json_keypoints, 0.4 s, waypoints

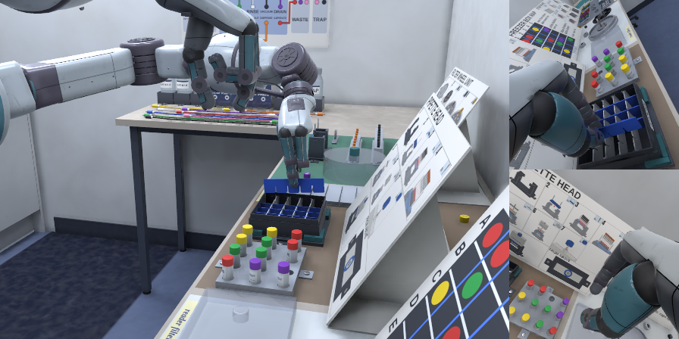R 687 102 295, 0 0 -100, 100 0 0, 12, tips 22 35 153, 23 81 155, 8 54 93. L 745 376 93, 10 -12 -99, -24 96 -14, 0, tips 21 -50 153, 25 -66 155, 9 -55 79. Camera 906 -564 407, -24 92 -30, 97 25 0
{"right": {"points": [687.4, 102.1, 414.8, 671.2, 102.1, 294.8, 703.5, 102.1, 294.8], "thumb": [21.8, 35.1, 153.2], "index": [23.2, 81.4, 155.4], "middle": [8.2, 54.2, 93.2]}, "left": {"points": [732.9, 390.7, 211.2, 743.0, 385.7, 91.3, 747.8, 366.5, 94.2], "thumb": [21.3, -49.8, 153.0], "index": [24.8, -66.3, 154.8], "middle": [8.8, -55.4, 78.7]}}

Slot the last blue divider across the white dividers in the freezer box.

{"right": {"points": [687.5, 101.9, 414.7, 671.4, 101.9, 294.7, 703.5, 102.0, 294.7], "thumb": [21.7, 35.2, 153.3], "index": [23.1, 81.2, 155.3], "middle": [8.1, 55.0, 92.8]}, "left": {"points": [733.7, 390.5, 201.5, 742.8, 385.8, 81.5, 747.3, 366.5, 84.2], "thumb": [22.5, -59.5, 150.0], "index": [26.6, -56.4, 151.5], "middle": [8.8, -55.4, 78.6]}}
